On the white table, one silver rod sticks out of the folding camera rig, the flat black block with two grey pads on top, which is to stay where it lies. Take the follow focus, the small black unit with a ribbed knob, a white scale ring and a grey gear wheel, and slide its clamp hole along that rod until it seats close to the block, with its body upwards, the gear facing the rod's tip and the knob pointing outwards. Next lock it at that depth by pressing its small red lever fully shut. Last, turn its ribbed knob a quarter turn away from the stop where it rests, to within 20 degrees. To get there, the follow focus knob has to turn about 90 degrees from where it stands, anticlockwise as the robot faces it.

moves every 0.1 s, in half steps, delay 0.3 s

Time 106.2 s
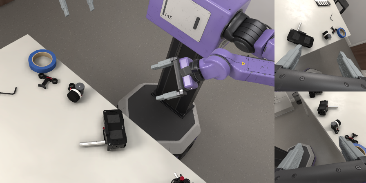C552 R480709504538559429412498452094e507712603 L550701418424564509480464591094e675665408

hold
R500502496500502500500 L500500500516486498500
R501508487502506499500 L500500500541466495500
R502518471503514497500 L500500500569442491500
R504528454505524496500 L500500500590424490500
R505538438507532495500 L500500500602414488500e501494502
R507544427509538495500 L500500500608408487500
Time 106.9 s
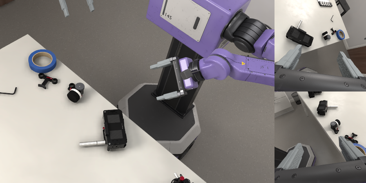C552 R480710503537559429412499453094e507712603 L550701418424564509471453584094e675664408

R507548421508542493500 L500500500610408487500e500500500
R507548416508544493500 L500500500610406487500e499504498
R507550416508544493500 L500500500610406487500
R508550418509544495500 L500500500610406487500
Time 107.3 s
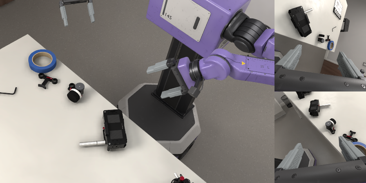C552 R481716493526562426405503469094e506713602 L550701418424564509439424525094e675663409

R506550419509544495500 L500500500610408487500e502502499
R506550419509544495500e424436467 L500500500610408487500
R506544430507538495500e418412462 L500500500598420487500
R506534447505528496500e428402467 L500500500576438491500
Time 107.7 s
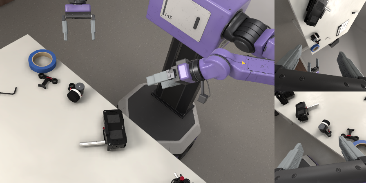C552 R482724479511565425401508493094e501712599 L550701418424564509442439446094e675663409

R502524461502522499500e433362463 L500500500553454493500e499504498
R500518470502518499500 L501498502541464495500
R500518477502516499500e449306438 L503500501538468494500
R502518476503514497500e463358430 L502500499539468496500
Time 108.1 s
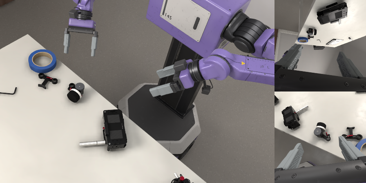C552 R483731468497568427402511514094e488700593 L550701418424564509473482405094e675663409

R505528462505520496500e464412409 L501500497557454494500
R507536444507530495500 L498500501578434490500e502498499
R509544433508534493500 L498500501598418487500
R511544427506536493500 L500500500607410488500e500502500
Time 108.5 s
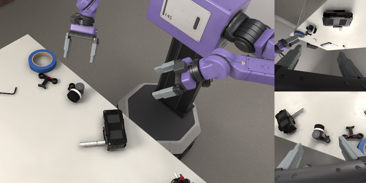C552 R483735463490570429404512525094e478669581 L550701418424564509495509400094e675663409

R509536439504530494500 L501500497607410488500
R509526456503522497500 L501498502598416489500e501508497
R504514475501514497500 L501498502574438492500
hold
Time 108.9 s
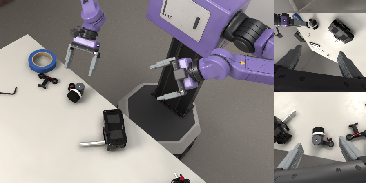C552 R484742453480573435411513543094e472662559 L550701418424565509541558429094e675663409

R499500496
L500500500
L500500500500500500500
hold
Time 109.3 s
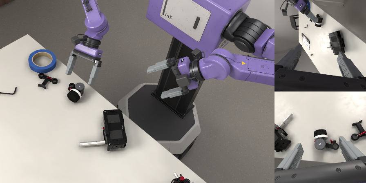C552 R485744449477574437414514549094e471662552 L550701418424564509558573464094e675664408

R499502498500500500478 L496500500500500500492
R497510493 L483498500501502504500
R494520485 L463498499503502509500
R490534474 L437496496505504519500
R487542464 L412494492507506525500
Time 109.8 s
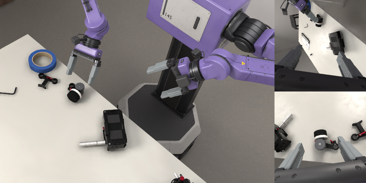C552 R485744449476574437414514549072e471662552 L549701418424564509558574465086e675663408

R483548459 L390492492510508533500
R483548459 L381490491511508534500
R487544464 L384490492511508534500
R489536470 L397490492509506531500
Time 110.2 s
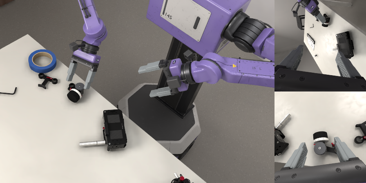C552 R483749445476574437414514549072e470664547 L539700418418556513549580465086e669659406

R492526478 L423492493507504525500
R496516484499500503500 L449494494505502519500
R497508493 L473496497
hold
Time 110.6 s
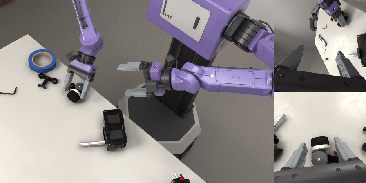C552 R481756439477574437414514549072e470668540 L521699417411541520533589469086e653658399

L497498499501500502500
L500498500
hold
R500500500500500500460 L500500500
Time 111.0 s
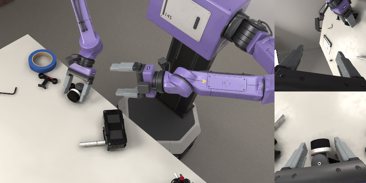C552 R480758438476573437414513549072e470669537 L516698416408534521527591470086e648662397

R500500500500500500460
R500500500500500500460
R500500500500500500490
R500498500500500500490 L500500500502500499500
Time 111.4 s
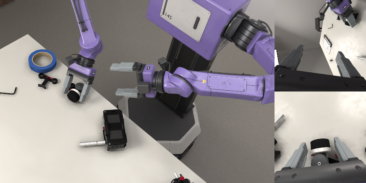C552 R480758438476573437414513549055e470670537 L516698416408534521527591470086e648663397

R500492500500500500490 L500500500526490495500
R500482500 L500500500557480487500
R503464497499500496500 L500500500590466479500
R504448494497498491500 L501498502612460473500
R510436486493496481500 L500498500622454472500
